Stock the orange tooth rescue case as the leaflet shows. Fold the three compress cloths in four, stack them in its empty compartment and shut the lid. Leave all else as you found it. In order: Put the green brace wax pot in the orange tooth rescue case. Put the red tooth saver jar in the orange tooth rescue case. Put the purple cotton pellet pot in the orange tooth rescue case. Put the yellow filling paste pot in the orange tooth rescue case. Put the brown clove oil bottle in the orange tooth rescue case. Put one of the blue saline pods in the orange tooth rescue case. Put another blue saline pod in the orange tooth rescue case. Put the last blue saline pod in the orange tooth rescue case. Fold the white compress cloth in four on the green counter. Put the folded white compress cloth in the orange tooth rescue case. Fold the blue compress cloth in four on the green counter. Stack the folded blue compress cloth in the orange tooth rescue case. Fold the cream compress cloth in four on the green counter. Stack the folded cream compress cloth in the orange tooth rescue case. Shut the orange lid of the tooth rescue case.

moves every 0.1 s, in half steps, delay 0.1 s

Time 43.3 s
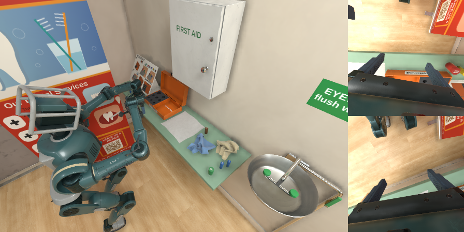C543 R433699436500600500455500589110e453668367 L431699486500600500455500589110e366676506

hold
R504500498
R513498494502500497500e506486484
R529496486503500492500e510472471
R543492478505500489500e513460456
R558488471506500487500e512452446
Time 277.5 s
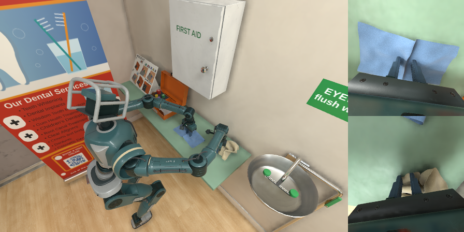C543 R565732409500600501540499592021e523670347 L520733447501600500440500580029e450672472

hold
L500508500
hold
hold
hold
hold
L502506501
hold
L500508500
hold
hold
hold
hold
hold
L500506500
hold
hold
L502508501
R501508498
hold
hold
R501510498 L500506500
hold
hold
L500508500
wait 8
R499510497500500500496 L500506500499500502492
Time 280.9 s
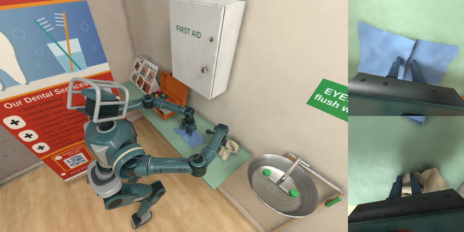C543 R565732409500600501540499592021e523670347 L520733447501600500440500580029e450672472

hold
L500508500
R500508500 L500508500500500500500
R500510500499500502496 L500508500500500500492
hold
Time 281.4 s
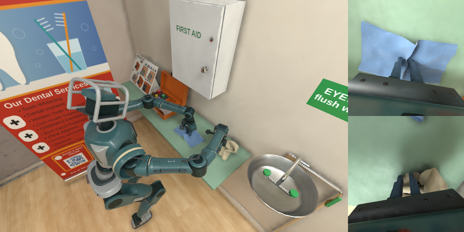C543 R565732409501600501540499592013e523670347 L520733447501600500440500580013e450672472

L502506501
hold
R501508498499500502493 L500508500500500500493
R501508498499500502493 L500508500500500500493
hold
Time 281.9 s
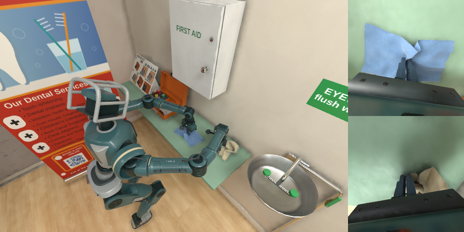C543 R565732409500600501540499592003e523670347 L520733447501600500440500580004e450672472

R498510499498500499495
hold
L502506501
hold
L500508500
hold
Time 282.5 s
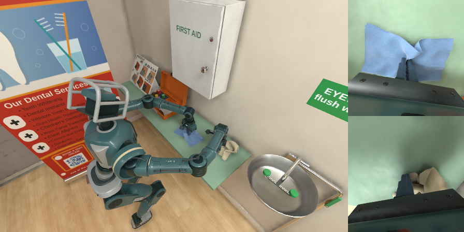C543 R565732409501600500540499592000e523670347 L520733447501600500440500580004e450672472

R501508498
hold
R501510498 L500506500
hold
hold
L501508498
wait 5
L500506500
hold
R499508497
L500508500
hold
R500510500
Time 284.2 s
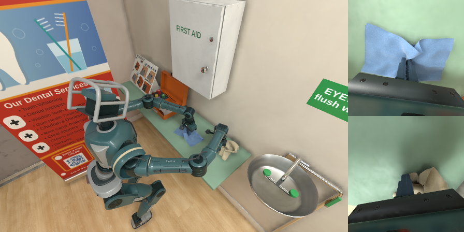C543 R565732409501600500540499592000e523670347 L520733447501600500440500580004e450672473

hold
L500506500
hold
L501508498
hold
R501508498
hold
L500506500
R500510500
hold
hold
L500508500
R499508497
hold
hold
R500510500
L500506500
hold
hold
R501508498 L501508498
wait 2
R500510500 L500506500
hold
L500508500
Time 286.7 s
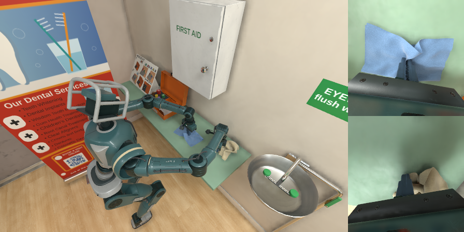C543 R565732409501600500540499592000e523670347 L520733447501600500440500580004e450672473

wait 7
R501502498
R501496498499500502520
R500488500 L500506500
R499480502502500501534
R500478500
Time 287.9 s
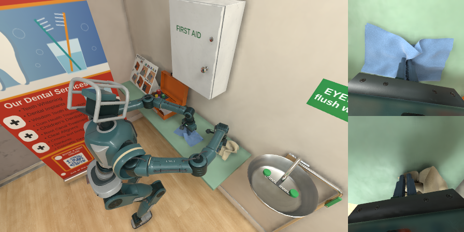C543 R565730409500600500540500592015e522669347 L520733447501600500440500580004e450672473

R501480498
R502488501
R502494501
hold
R500500500
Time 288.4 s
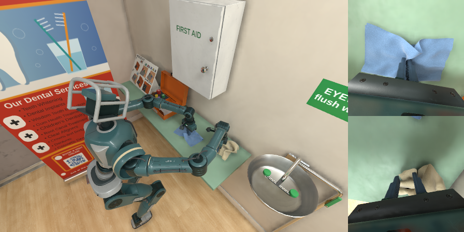C543 R565727409500600500540500592034e522668347 L520733447501600500440500580004e450672473

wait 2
L500502500
L500498500
L500490500499500502495
L500480500
L501474498
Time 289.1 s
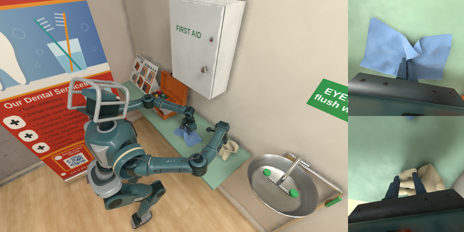C543 R565727409500600500540500592034e522668347 L520731447500600500440500580002e450672473

L499472497
L498474499
L500476500
L500482500
L500488500
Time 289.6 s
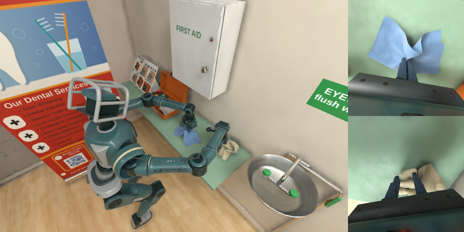C543 R565727409500600500540500592034e522668347 L520724447500600500440500580002e450669472

hold
hold
hold
L500496500
L500490500
L500482500
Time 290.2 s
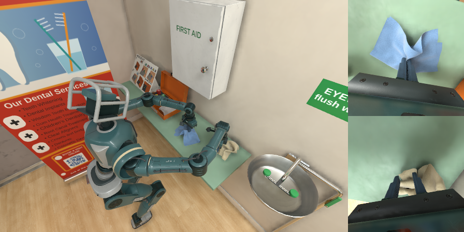C543 R565727409500600500540500592034e522668347 L520723447500600500440500580002e450668472

L498476499
L499470497
L499468497
L498470499
L500474500
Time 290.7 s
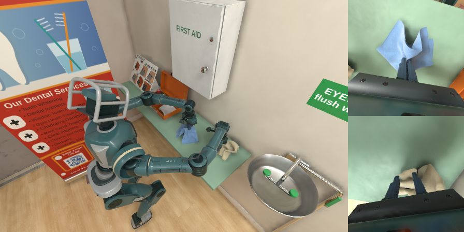C543 R565727409500600500540500592034e522668347 L520716447500600500440500580002e450664472

L500480500
L498488499
L500494500
hold
L500500500
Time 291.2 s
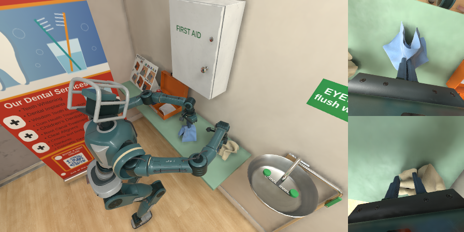C543 R565727409500600500540500592034e522668347 L520712447500600500440500580002e450662472

hold
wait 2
L500494500
L498488499
L494476498501502498500e494478506
L491466499504502498500
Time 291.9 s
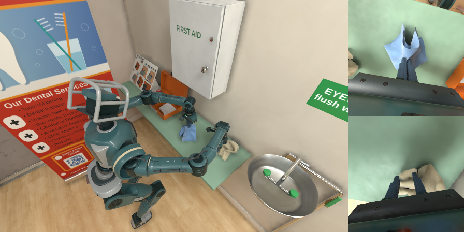C543 R565727409500600500540500592034e522668347 L520710446500600500440500580002e449660472

L490458501505500496500
L489458502502500497500
L487462506502502497500
L486468507502504497500
L482474512503506495500
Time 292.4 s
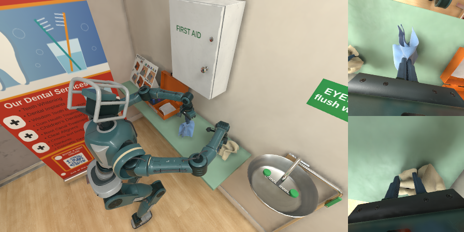C543 R565727409500600500540500592034e522668347 L517700447504600503442500581002e446654475

L481478518504508498500
L474480524504510498500
L472482527504512498500
L469482532504512498500
L467484535503510499500e465486542
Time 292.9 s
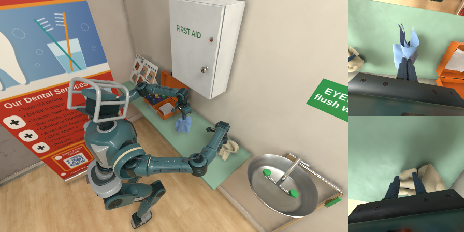C543 R565727409500600500540500592034e522668347 L510694453507600506449499586002e440651485

L466484537501510498500
L466486540502510497500
L468488541504512498500
L468490541504512498500
L470490538504510498500
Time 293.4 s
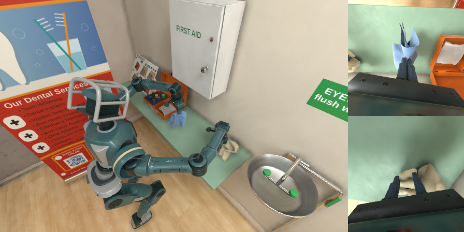C543 R565727409500600500540500592034e522668347 L501690463510599508458497591002e430649496

L473492537504510498500
L477494535506514499500
L479496532507518500500
L482496531508520498500e473494518
L483498532508522498500e473494518
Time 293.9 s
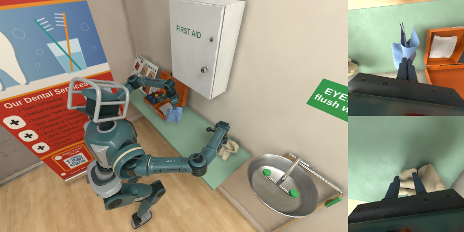C543 R565727409500600500540500592034e522668347 L495689471513599511468494595002e424649502

L485498533508522498500
L486496532510522499500
L489496531510522499500
L489496531510522499500
L491498532509522497500
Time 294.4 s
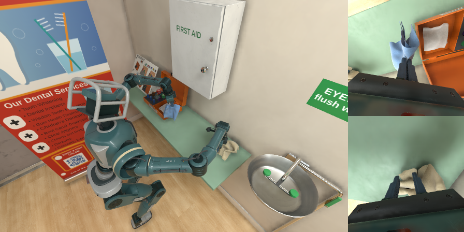C543 R565727409500600500540500592034e522668347 L491688481517597516489485598002e416649507

L491496532509522497500
L493496532508522498500
L493498532508522498500
L493498532510520499500
L493498532511520498500
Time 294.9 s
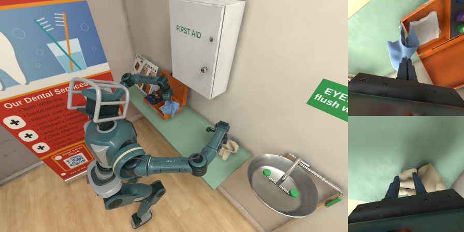C543 R565727409500600500540500592034e522668347 L489687488523595520507478597002e411650510

L495498533508522498500
L495498533508522498500
L494498530508522498500
L494500530511522498500
L494500530511522498500e474500509
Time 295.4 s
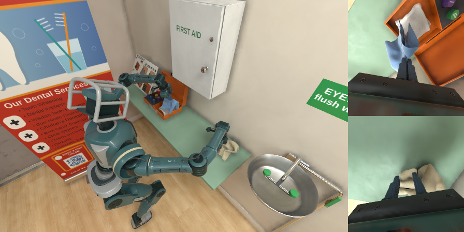C543 R565727409500600500540500592034e522668347 L487687497529593523527469591002e404652514

L494500530508522498500
L493498532510520499500
L493500532513520499500
L495502533514520500500
L496504531514518500500
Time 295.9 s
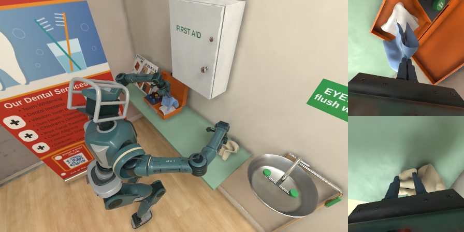C543 R565727409500600500540500592034e522668347 L486687506535590526544460580002e397653517

L495504533514518500500
L496506531513520499500
L496506531513520499500
L498508532514518500500
L498506532516518498500
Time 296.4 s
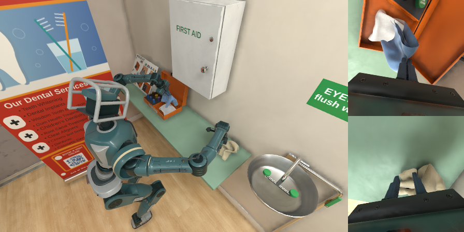C543 R565727409500600500540500592034e522668347 L484688514540586531557450566002e392656518

L499508531513518499500
L498508528513518499500
L499506523512516501500
L499504516507510500500
L501502510506506499500
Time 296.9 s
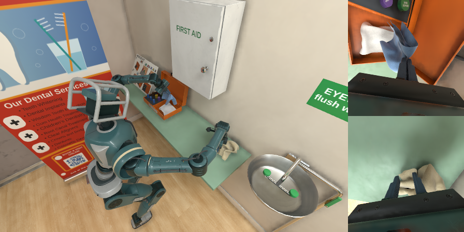C543 R565727409500600500540500592034e522668347 L484690521545583534566444550002e387658520

L499502504503504499500
L499500502
hold
hold
L500500500
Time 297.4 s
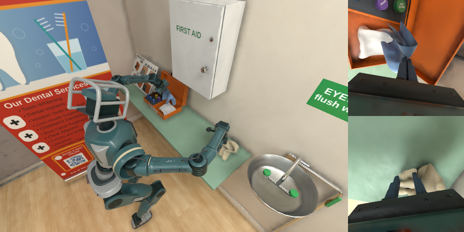C543 R565727409500600500540500592034e522668347 L484690522546582534566443548002e387658520

hold
hold
hold
hold
hold
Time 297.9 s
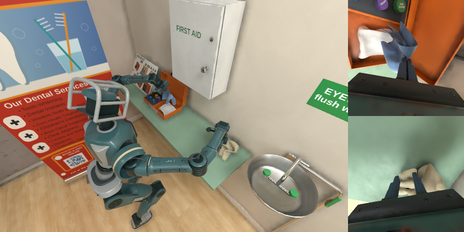C543 R565727409500600500540500592034e522668347 L484690522546582534566443548002e387658520

hold
hold
L500500500498500499500
L500500500497502498500
L500500500494504498500
L500498500491506496500
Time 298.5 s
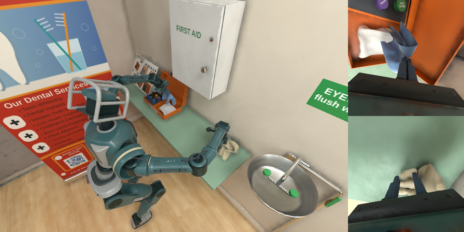C543 R565727409500600500540500592034e522668347 L484690522547582531566443549002e386659520

L500498500487508494500
L500500500484510494500
L500500500484510494500
L500498500486510493500e484504502
L500498500487510494500
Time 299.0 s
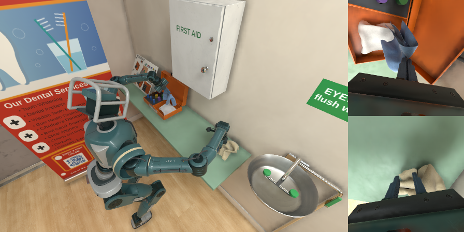C543 R565727409500600500540500592034e522668347 L484690522554583516568446550002e382661521

L500498500484510494500
L500498500484510494500
L498498499484510494500
L498496499487508494500
L500498500489506495500
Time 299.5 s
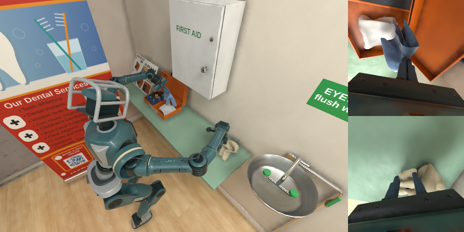C543 R565727409500600500540500592034e522668347 L484689522559581501569449551002e379664521

L500498500492504497500
L500498500494504498500
hold
hold
hold
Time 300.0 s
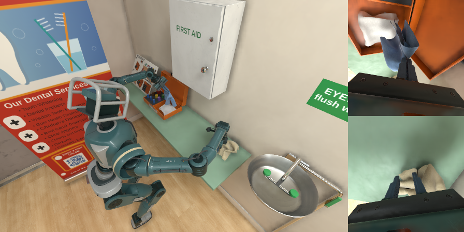C543 R565727409500600500540500592034e522668347 L484689522560580496570450552002e378665521

hold
L500502500499500502500
L500502500498500503500
L502504501494500508500
L502504501492500512500
L504504501488502514500
L503506502487502516500
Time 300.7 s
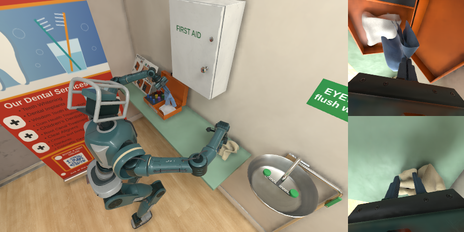C543 R565727409500600500540500592034e522668347 L484690523554584490573459554002e383664521

L503506502487500516500
L503506502487500516500
L503506502486500517500
L503506502486500517500
L502506501487500516500
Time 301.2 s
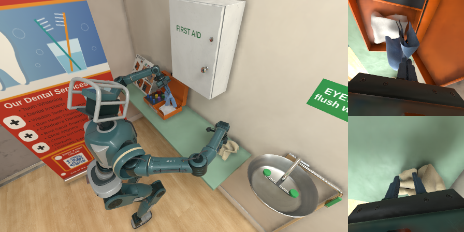C543 R565727409500600500540500592034e522668347 L485692523541589479578478558002e392663520

L502504501487500516500
L503504502489500517500
L503504502491500513500e533490491
L502502501493500510500
L500500500495500504500
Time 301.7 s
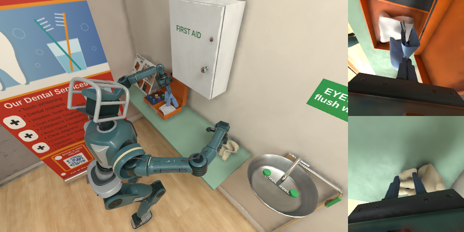C543 R565727409500600500540500592034e522668347 L486693524530591470580493560002e400661517

hold
L500500500499500502500
L500500500
hold
hold
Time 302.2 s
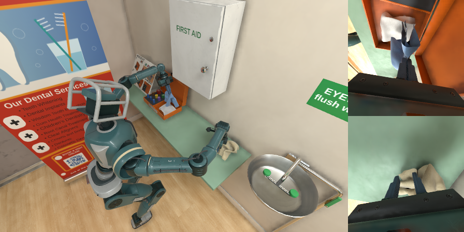C543 R565727409500600500540500592034e522668347 L486693524529591469580495560002e401661517

hold
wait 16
R500498500
R497494501 L497494498500498500500
R496488499503502499500 L493486493499494497500
R492476497507506500500 L486472486501486496500
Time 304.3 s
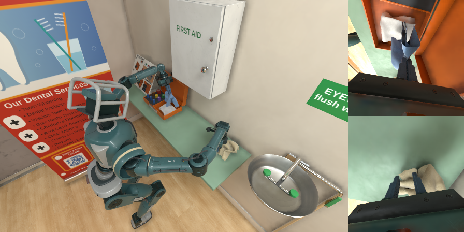C543 R565726409500600500540500592034e522667346 L485692523529591470579495561002e400661518

R488464497512508501496 L481460478501480496500
R483458496515508503500 L479454474501474496500
R481458497517510504500 L479454474499472494500
R478462500518512505500 L483462474499470494500e457480503
R476470501519512508500 L486472474499468494500
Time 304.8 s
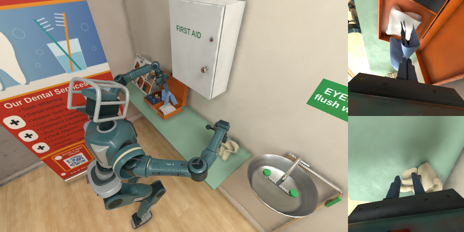C543 R561717408499599511546491588030e521665338 L481683518538589477566491574002e390658519

R473474504521512509500 L489480473498468496500
R469476506522512510500 L489482476498468496500
R467476509523512513500 L492482476496468495500
R466478511523514513500 L492484476496468495500
R464478514522514510500 L493484474498470496500
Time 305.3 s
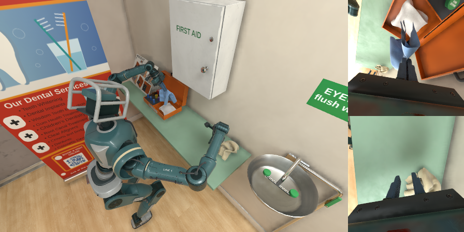C543 R553709409493594532558478578030e518666327 L478676511548587489539490592002e381655519

R461480515522512510497 L493486474497470498500
R462478518521512512500 L495486475497468498500
R462480518521514512497 L497488476498468496500
R461482519522514510500 L498490474498468496500
R459482521522512510500 L499490476496468495500
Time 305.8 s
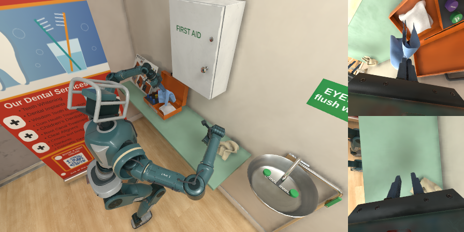C543 R544704413489586549569471566027e516668320 L477673505552585501513491599002e380652519

R460482524522512510500 L501490477496468495500e504478493
R462482525522512510500 L500490478498468496500
R463484523524512511500 L501492477498468496500
R466484525524512511500 L503492478498468496500
R469484525522514510500 L505492482498468496500
